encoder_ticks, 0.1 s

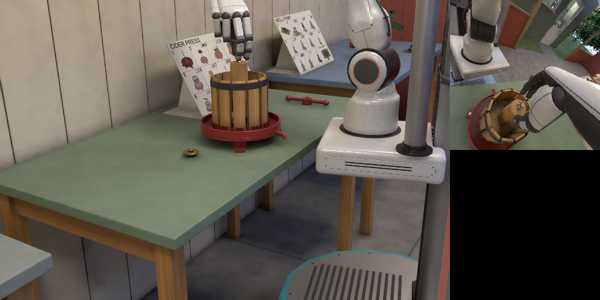R joints 15 11 92 -106 -133 93, 461 -36 1036, -2 -1 -100, -53 85 0, 61, tips 21 25 177, 34 108 178, 9 107 178, -14 58 91, -31 56 82. Torso joints 420. Base. Camera -25 1487 1302, 31 -89 -34, -95 -32 -3
2223,2170,3099,837,530,3105,61,21,25,177,34,108,178,9,107,178,-14,58,91,-31,56,82,420,0,0,2048

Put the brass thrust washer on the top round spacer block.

2217,2170,3051,902,448,3185,64,21,23,177,34,109,178,9,109,178,-14,58,94,-31,57,83,420,0,0,2048
